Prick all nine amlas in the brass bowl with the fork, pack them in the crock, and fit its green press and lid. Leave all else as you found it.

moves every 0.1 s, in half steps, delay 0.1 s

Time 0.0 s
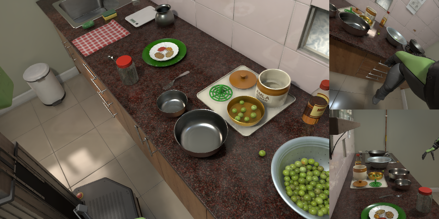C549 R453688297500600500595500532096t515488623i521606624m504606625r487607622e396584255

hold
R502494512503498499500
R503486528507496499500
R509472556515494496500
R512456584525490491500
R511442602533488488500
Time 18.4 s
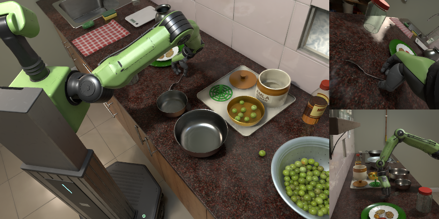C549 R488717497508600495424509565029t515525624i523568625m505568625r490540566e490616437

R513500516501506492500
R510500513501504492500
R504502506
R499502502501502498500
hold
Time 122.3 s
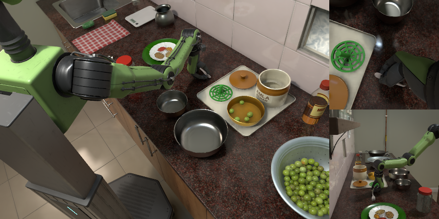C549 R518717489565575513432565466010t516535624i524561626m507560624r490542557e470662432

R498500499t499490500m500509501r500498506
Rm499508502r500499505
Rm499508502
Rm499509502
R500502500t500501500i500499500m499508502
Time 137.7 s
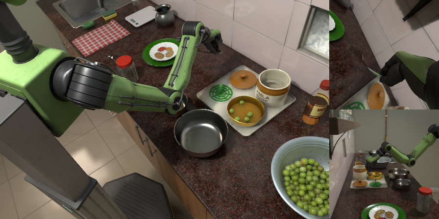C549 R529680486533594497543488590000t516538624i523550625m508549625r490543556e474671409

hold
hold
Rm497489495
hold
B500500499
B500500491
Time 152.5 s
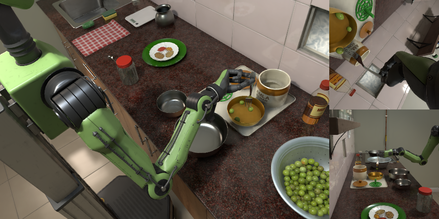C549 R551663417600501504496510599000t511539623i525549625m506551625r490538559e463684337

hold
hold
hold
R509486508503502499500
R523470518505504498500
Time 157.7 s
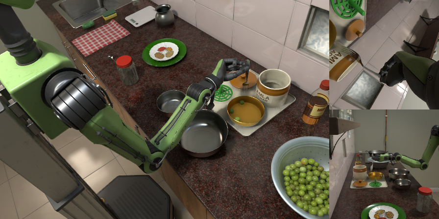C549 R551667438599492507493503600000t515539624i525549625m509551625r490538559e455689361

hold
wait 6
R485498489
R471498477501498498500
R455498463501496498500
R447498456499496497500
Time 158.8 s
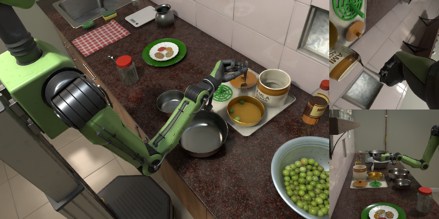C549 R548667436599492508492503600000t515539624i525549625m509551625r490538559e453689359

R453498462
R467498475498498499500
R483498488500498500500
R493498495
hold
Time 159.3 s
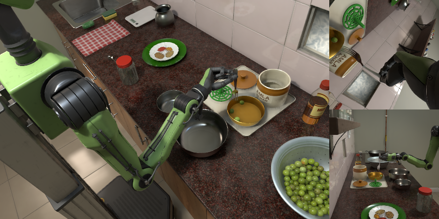C549 R537666427599491511490504599000t515539624i525549625m509551625r490538559e446691347

hold
hold
R498500499
R497512497498500499500
R499570497498498499500
R500618500
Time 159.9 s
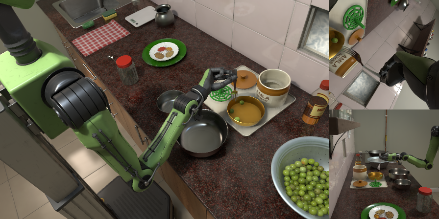C549 R537667427599491511489504599000t515539624i525549625m509551625r490538559e446691346

R498568499
R500478500
R513434501501502509500
R527418503500506515500
R528428505502506512500
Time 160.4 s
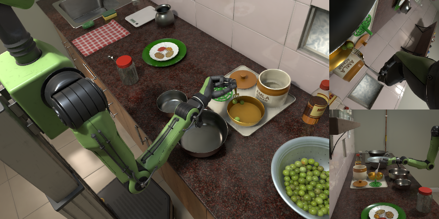C549 R538674427599493511489504599000t523539624i525550625m508547623r490538559e444691346

R520444509500504504500m498493496
R514464508t500526488
R509478504500502500500t499526488
Rt498526488
R500496500t497526488m499494496
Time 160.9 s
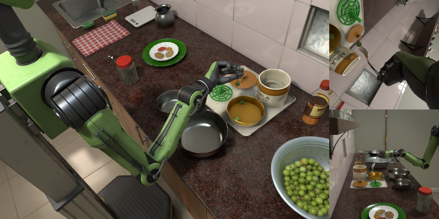C549 R543662428600498507493503600000t525539624i526551626m506544622r490538559e454689351

Rt497527488i494486494
hold
Rt496527488
Rt494525488
Rt493523489i498483493
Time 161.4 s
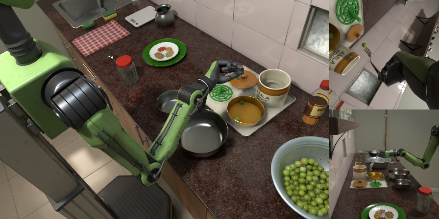C549 R543661428600498507493503600000t523542623i522554626m503544622r490538559e454689351

hold
hold
Rt493523489
hold
hold
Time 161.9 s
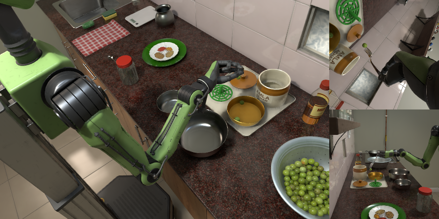C549 R543661428600498507493503600000t522542623i521554627m503544622r490538559e454689351

hold
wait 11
R504494506496502500500
R508488512488504502500
R517476522479506504500
R526466535471506507500
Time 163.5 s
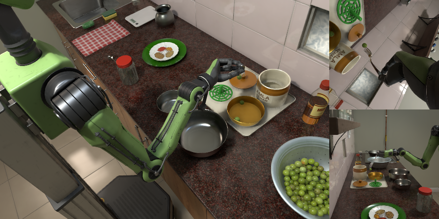C549 R544660430600499506494509599000t522542624i521554627m503544622r490538559e455689354

R538458549458504512500
R550456556450500516500
R560460558449496517500
R568470551454496517500
R579478534466498514500
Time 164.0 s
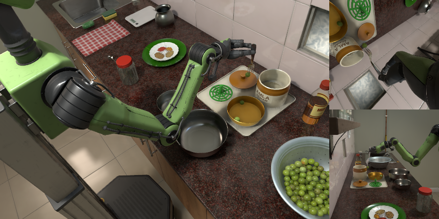C549 R557650443599513503491547588000t522542624i521554627m503544622r490538559e471678380

R589486516479504508500
R589496501489508504500
R581500493497510503500
R558502492502508501500
R533500494502506501500
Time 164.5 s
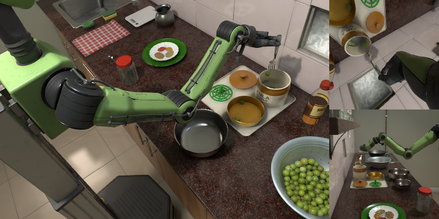C549 R579648445598519496492559581000t522542624i521554627m503544622r490538559e487660390

R514502497
R507500499
hold
hold
hold
R500514500504502502500
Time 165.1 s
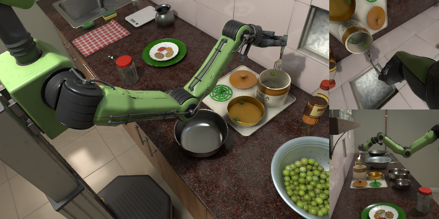C549 R582648444598519494494558581000t522542624i521554627m503544622r490538559e489657390

R504532500506504501500
R507558499510506502500
R510580498514508504500
R509592495516508503500
R507588494516508503500
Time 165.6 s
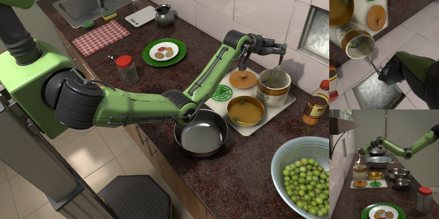C549 R584660444597522491496552585000t522542624i521554627m503544622r490538559e487661387

R504570495514506502500
R502544501511504500500
R499524513504498500500
R496510529
R495500537500494500500
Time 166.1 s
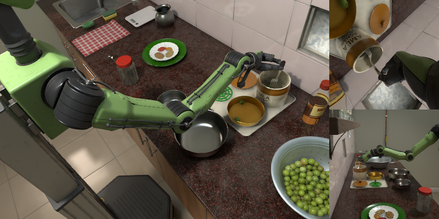C549 R585676444597524490499543590000t522542624i521554627m503544622r490538559e484666385

R494496539501494498500
R498482525
R498470510498498499500
R497464501496498500500
R493464495494498499500
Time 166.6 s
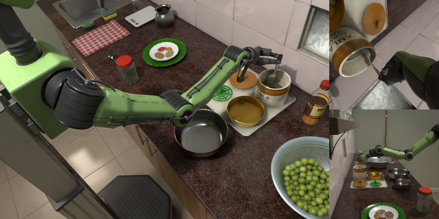C549 R585673451597523494496543590000t521542624i521554626m503545622r490538559e484663389

R493448486487496499500
R492430479481496498500
R493416475481496498500
R496422474484498497500
R500442480490498498500
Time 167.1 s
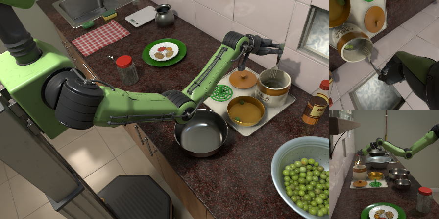C549 R583658447597521494493554584000t521542624i521554627m503545622r490538559e487660390

R501466487494500499500
R502482494
R502492496
hold
hold
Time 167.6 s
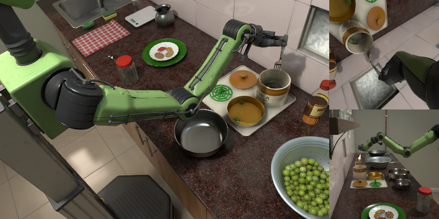C549 R583648444598520493494558581000t521542624i521554627m503545622r490538559e489656390

R500498500
hold
hold
hold
R482500497
R459498493503498499500
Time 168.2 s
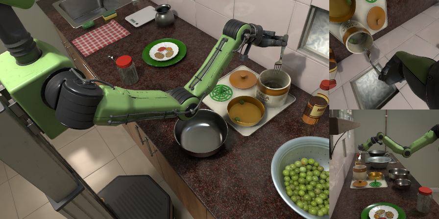C549 R582648444598520493494558581000t521542624i521554627m503545622r490538559e490656390

R427500488505496498500
R401506482507494499500
R392528478506494502500
R401550477502494505500
R425570483501496507500
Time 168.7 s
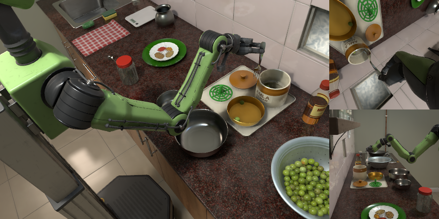C549 R560652440598521498490555583000t521542624i521554627m503545622r490538559e479670385

R451576488501498507500
R475560493501500507500
R490534498
R497516501
R497510501
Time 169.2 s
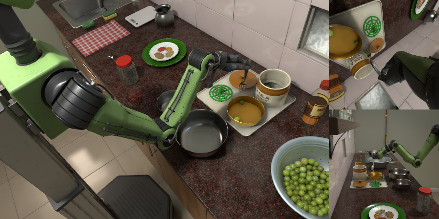C549 R551666438597526500486553583000t521542624i521554627m503545622r490538559e468680379

hold
hold
hold
R498500499
R496514498
R497574497500498500500
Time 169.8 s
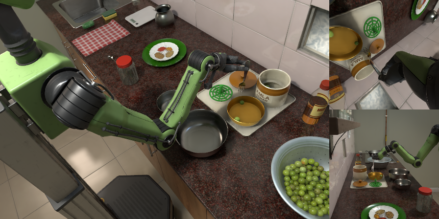C549 R550667438597526500486553583000t521542624i521554627m503545622r490538559e467680378

R499620497
R499566497
R497478501
R492428503499496493500
R489424504497492488500
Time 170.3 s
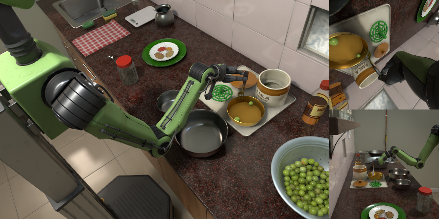C549 R550677437597525501485553583000t521542624i521554627m503545622r490538559e462684374

R500432504498496490500
R514446504
R516464503500502500500
R510482502500502500500
R503492499
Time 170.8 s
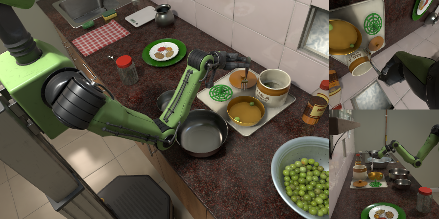C549 R551663438598520503486555582000t521542624i521554627m503545622r490538559e467680378

hold
R500498500
hold
hold
hold
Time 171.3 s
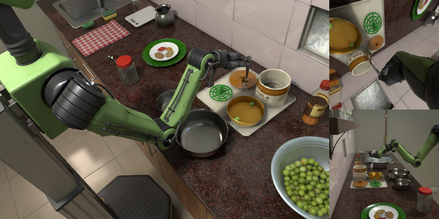C549 R551663438598520503487555582000t521542624i521554627m503545622r490538559e468680379

R508504497499502502500
R518508493501506503500
R532514487502510505500
R538516483501512507500
R532514486499510506500
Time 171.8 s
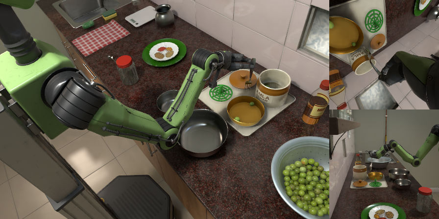C549 R556665436597523498489554583000t521542624i521554627m503545622r490538559e470679378

R522508490501506503500
R511504494501504503500
R505502498
R503500499500500500500
hold
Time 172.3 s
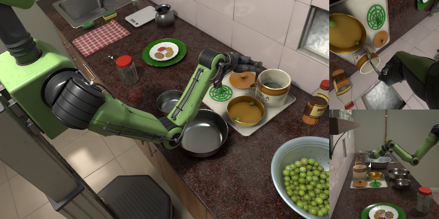C549 R561667434597525493492554584000t521542624i521554627m503545622r490538559e474677377

hold
hold
R498570499500498500500
R499624497
R500574496500498500500
R498478499501500498500
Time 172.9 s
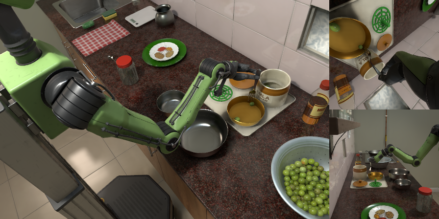C549 R561680434597525494491554584000t521542624i521554626m503545622r490538559e470680373

R491428505501498494500
R485424504498494490500
R490434502497496492500
R499446502
R504464502
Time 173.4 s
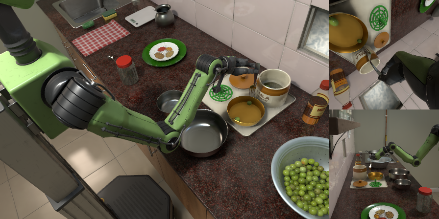C549 R559667434598520497492555583000t521542624i521554627m503545622r490538559e471679375

R504480502
hold
hold
hold
R497510501501500503500
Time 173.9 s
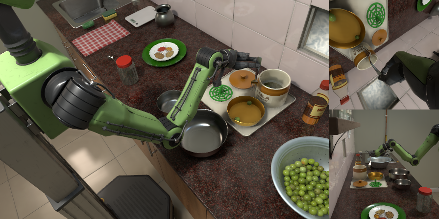C549 R559662434598520496492555583000t521542624i521554627m503545622r490538559e474677377

R495518507502502505500
R496520509501502507500
R497516507502502505500
R498512506
R497508503501500503500
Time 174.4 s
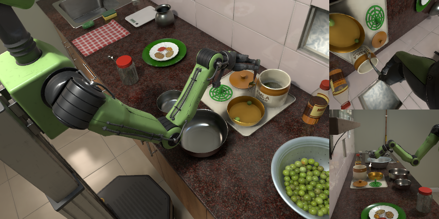C549 R559665436597524496491554584000t521542624i521554627m503545622r490538559e473677377

R497502501499500502500
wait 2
R500500500
hold
R498500499
R494512499
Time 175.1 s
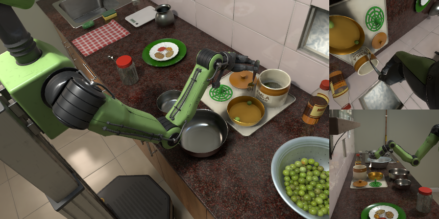C549 R558667436597525496490553584000t521542624i521554627m503545622r490538559e472678378

R496574500501498498500
R498624499501496498500
R498570499500498500500
R496474500500500500500
R492434503498498495500
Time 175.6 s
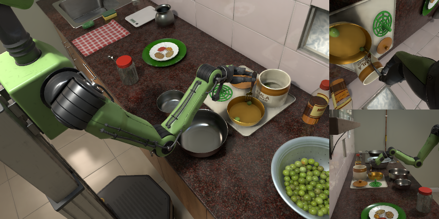C549 R558680435597524497489553584000t519540624i521553626m503546623r490538559e467682373

R491422505498494488500
R498432506
R509444504499500497500
R514464504
R510482502500502500500
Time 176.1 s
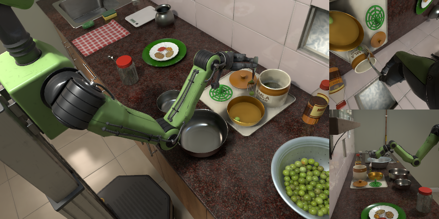C549 R558663437598519499490555583000t519540624i521553626m503546623r490538559e471679377

hold
hold
R498498499
hold
R500496500
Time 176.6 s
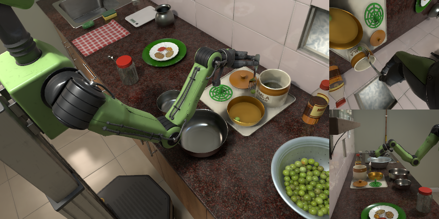C549 R558662437598519499491554583000t519540624i521553626m503546623r490538559e472677378

R501482498503502499500
R504464495505504498500
R525446502506506496500
R554440512509506495500
R584462527506508496500
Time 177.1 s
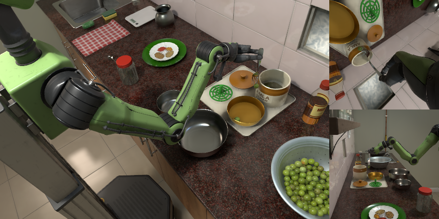C549 R562653437598517497494551586000t519540624i521553626m503546623r490538559e476675379

R601492534505506498500
R581534528509504495500
R548572516517502492500
R510604502523500486500
R491614492527496483500
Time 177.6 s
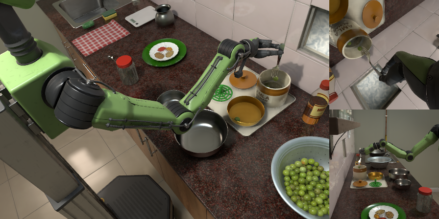C549 R581659443599513493501542591000t519540624i521553626m503546623r490538559e484666384

R483598488522496485500
R489566495515496491500
R502534512509498495500
R511514526503498499500
R517500536
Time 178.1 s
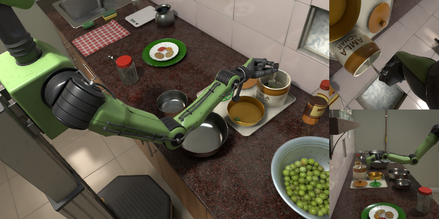C549 R580677443600504497501528596000t519541624i521553626m503546623r490538559e476676376

R518498538498498499500
R512484527
R504472511
R500464500497502503500
R499458493491502507500
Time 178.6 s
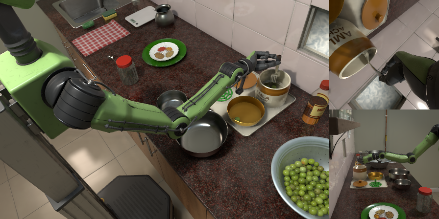C549 R583674449600504498500529596000t518541624i521553626m502547623r490538559e479671382

R501438487482504512500
R501418483477504514500
R488410477477504514500
R468416467480502511500
R441438449486502507500
